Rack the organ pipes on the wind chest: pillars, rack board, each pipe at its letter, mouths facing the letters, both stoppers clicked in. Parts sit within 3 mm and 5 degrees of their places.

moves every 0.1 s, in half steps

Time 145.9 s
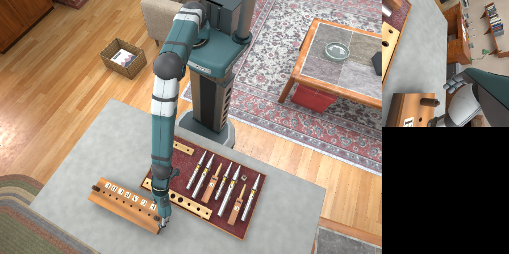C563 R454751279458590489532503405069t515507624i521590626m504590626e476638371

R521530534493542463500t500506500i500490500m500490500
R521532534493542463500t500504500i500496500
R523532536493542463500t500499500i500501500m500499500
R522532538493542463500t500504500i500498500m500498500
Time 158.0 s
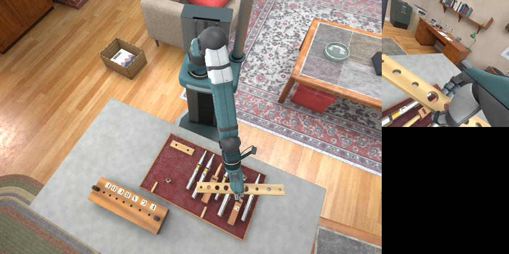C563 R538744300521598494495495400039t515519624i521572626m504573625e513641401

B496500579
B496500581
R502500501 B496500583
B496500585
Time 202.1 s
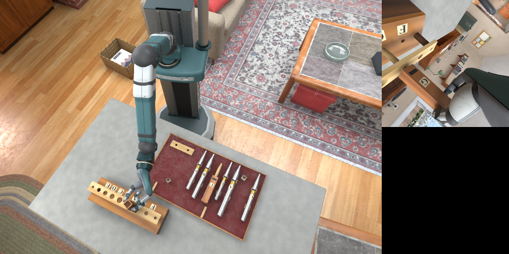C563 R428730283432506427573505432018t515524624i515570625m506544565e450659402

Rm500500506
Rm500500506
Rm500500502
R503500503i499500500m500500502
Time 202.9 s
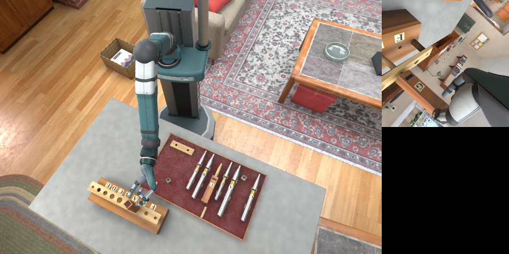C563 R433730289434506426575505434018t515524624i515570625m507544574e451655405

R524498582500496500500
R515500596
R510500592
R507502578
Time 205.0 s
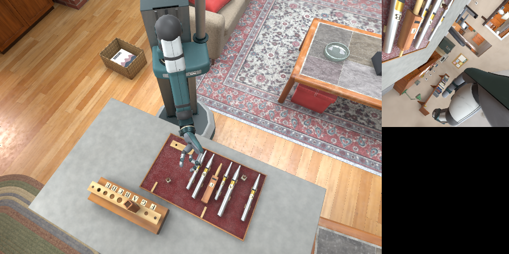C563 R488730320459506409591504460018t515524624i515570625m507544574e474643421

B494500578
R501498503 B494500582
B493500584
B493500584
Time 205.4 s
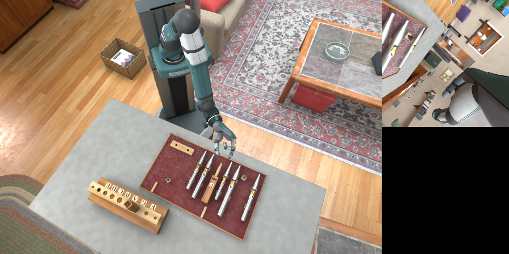C563 R527730335482506402598505482018t515524624i515570625m507544574e489643429

B493500583
B494500581
B494500578
B494500575
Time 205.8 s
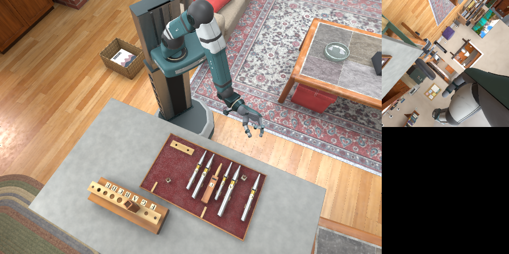C563 R557729355503506400600504503018t515524624i515570625m507544574e502643440

B494500570
B495500564
B496500557
B496500549
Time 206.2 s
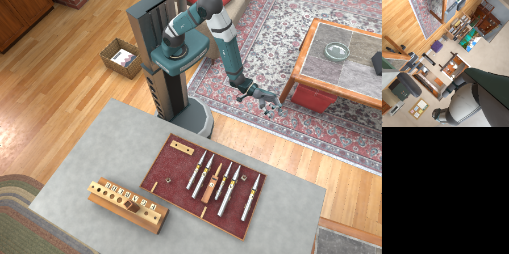C563 R584729382525506403597504525018t515524624i515570625m507544574e510643451

R498500499 B496500541
R498500499 B497500533
B498500524
R501502498 B499500513
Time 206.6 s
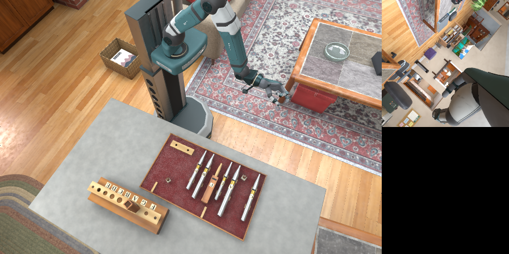C563 R594730396535506406594504535018t515524624i515570625m507544574e514643458

R499500497 B498500503
B490500492
B477500480
B463501468
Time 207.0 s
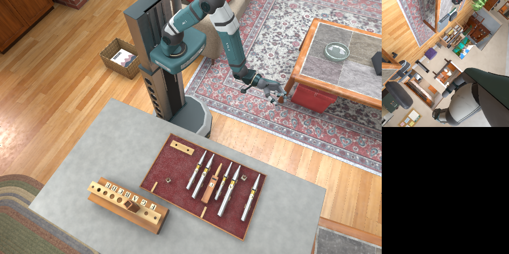C563 R589730396532506406594505533018t515524624i515570625m507544574e509643459

R495496502 B452502459
R496498499500500500500 B444502453
B439503449
B438503447
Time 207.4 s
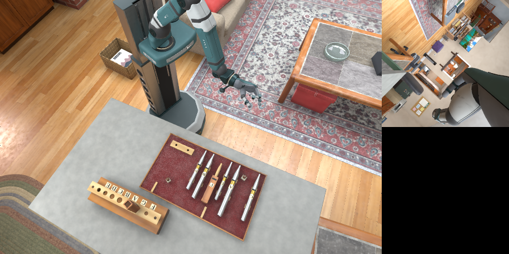C563 R556730393519506402598505519018t515524624i515570625m507544574e487643467

B441503450
B448502457
B458501464
R503502499 B470501475
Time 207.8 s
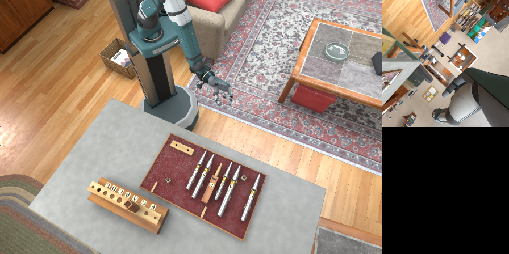C563 R524729396506506400600504506018t515524624i515570625m507544574e466643478

B483500487
R503502499 B496500495
B505500489
B510500474
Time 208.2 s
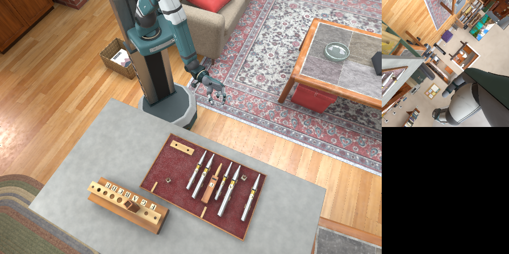C563 R519729397503506400600505504018t515524624i515570625m507544574e462643480

B515500458
R497500497 B521499446
B525499436
R500502496 B528499429
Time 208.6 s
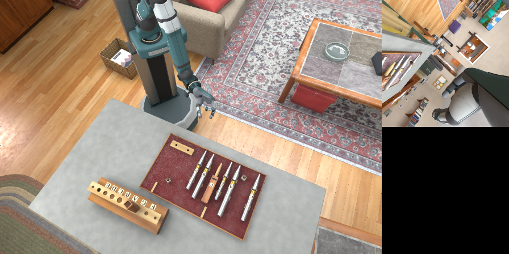C563 R504729379491506401599505491018t515524624i515570625m507544574e458643467

B531498423
B532498419
R499502497500500500500 B532498420
B531498422
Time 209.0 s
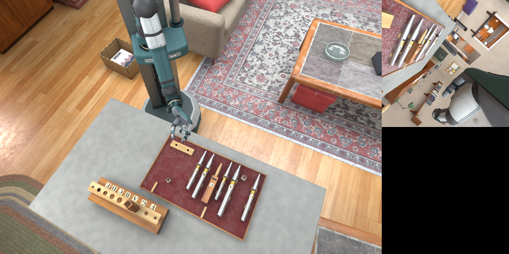C563 R469730350467506406594505467018t515524624i515570625m507544574e447643449

B530498424
B527498430
B524499439
B520499450
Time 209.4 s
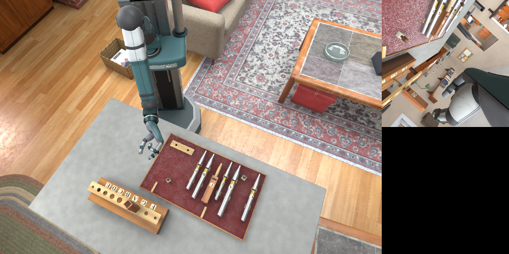C563 R436730333448506415586505448018t515524624i515570625m507544574e434643434

R501498503 B516499461
B510499474
R502498501 B505500488
R503498503
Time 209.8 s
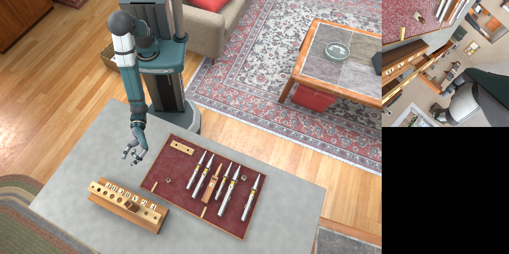C563 R421730328441506419581505441018t515524624i515570625m507544574e428643429

hold
R500500500500500500500
hold
R500500500
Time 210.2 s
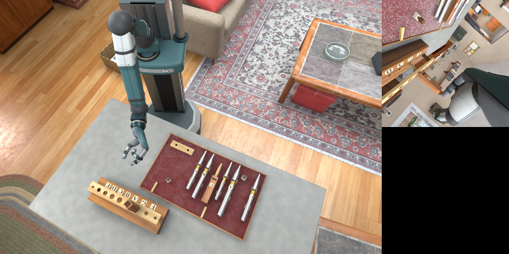C563 R422730328442506419581505442018t515524624i515570625m507544574e428643429

hold
hold
hold
R520506493506496496500t500498500i500503500
R545516483512492492500
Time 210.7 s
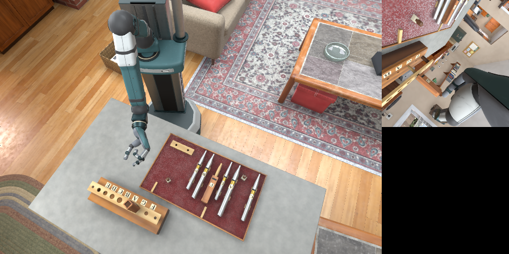C563 R425731327443509418582505443020t515523624i515571625m507544574e429643429

R573526472518490487500t500498500i500502500
R595532463523488483500
R610536458528486483500
R617538457531488482500
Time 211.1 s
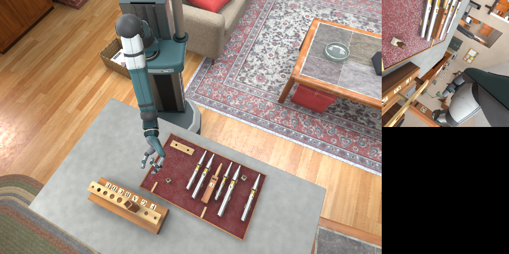C563 R442737320451526417587504450021t515522624i515572625m507544574e435646427

R622540454532488482500
R625540453534490485500
R625540453534492485500
R627540454533494487500
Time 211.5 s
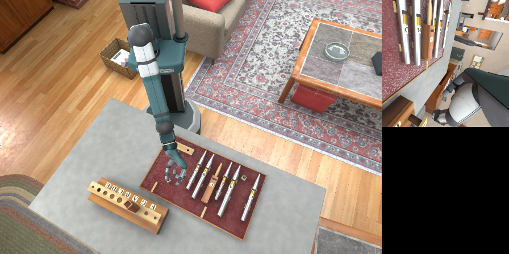C563 R470748309462554425591505458022t515522624i515572625m507544574e444654421

R627540454534496489500
R624540455534498489500
R616538459531500491500
R604534463526500493500
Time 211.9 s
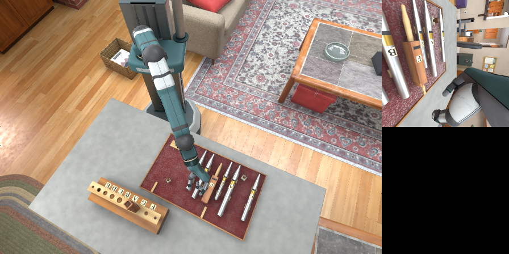C563 R494758300467572439591509460022t515522624i515572625m507544574e455670414

R582526471519500496500
R557518481512500496500
R531508492505500498500
R511502498
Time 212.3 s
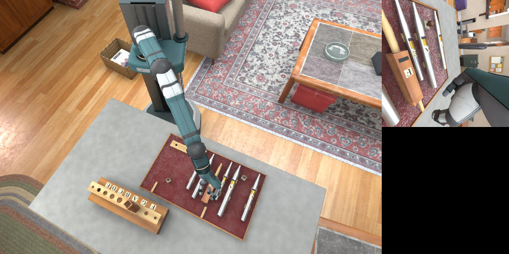C563 R504761296468577446591511461022t515522624i515572625m507544574e460685410

hold
R502498501500500500500
hold
hold
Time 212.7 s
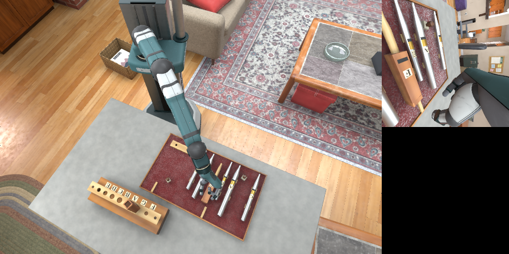C563 R504761296468577446591511461022t515522624i515572625m507544574e460685410

R497516501
R497534501
R496552500
R496558500
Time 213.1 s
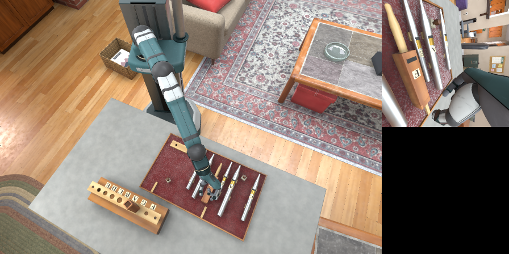C563 R504767297468577446591511461022t515522624i515572625m507544574e461689409

R497554503
R497544501
R499536502
R500530500
